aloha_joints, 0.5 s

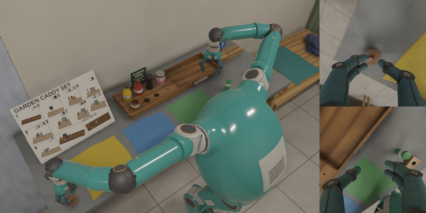R joints 90 98 -52 131 -73 91 21, 367 -294 964, 0 0 -100, -79 -61 0, 54, tips 0 -36 145, 12 35 147, -12 35 147. L joints 103 118 -107 84 -68 69 -88, 340 664 870, 1 0 -100, 36 -93 0, 23, tips 0 20 145, 12 -20 147, -12 -20 147. Torso joints 412. Base. Camera -344 790 2074, 48 -47 -74, -70 -71 0
[1.796, 2.063, -1.861, 1.460, -1.190, 1.198, -1.529, 0.18, 0.000, 0.020, 0.145, 0.012, -0.020, 0.147, -0.012, -0.020, 0.147, 1.574, 1.716, -0.906, 2.295, -1.269, 1.587, 0.360, 0.43, 0.000, -0.036, 0.145, 0.012, 0.035, 0.147, -0.012, 0.035, 0.147, 0.412, 0.000, 0.000, 0.000]

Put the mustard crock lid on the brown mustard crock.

[1.786, 2.056, -1.872, 1.460, -1.184, 1.177, -1.530, 0.18, 0.000, 0.020, 0.146, 0.012, -0.020, 0.147, -0.012, -0.020, 0.147, 1.430, 2.108, -0.968, 2.256, -1.190, 1.411, -0.074, 0.44, 0.000, -0.036, 0.145, 0.012, 0.036, 0.147, -0.012, 0.035, 0.147, 0.412, 0.000, 0.000, 0.000]
